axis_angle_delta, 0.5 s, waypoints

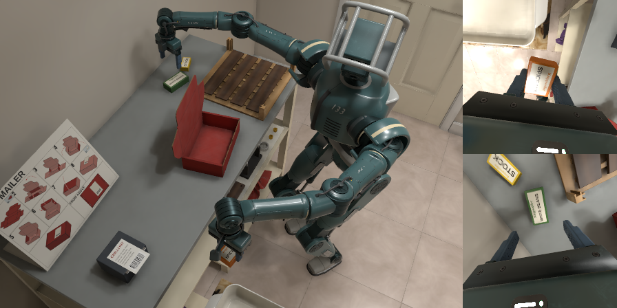R 489 -618 152, 1 0 -100, -43 90 0, 91. L 613 327 233, -1 2 -100, 49 -87 -2, 49. Base. Camera 815 818 1365, -24 -57 -79, -92 39 0

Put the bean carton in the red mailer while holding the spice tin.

right position: -1.3 -0.7 -5.7; rotation: 0.00 0.00 -1.00 0.5
left position: 0.0 0.0 0.0; gripper: 4.1
base: 0.0 0.0 0.0
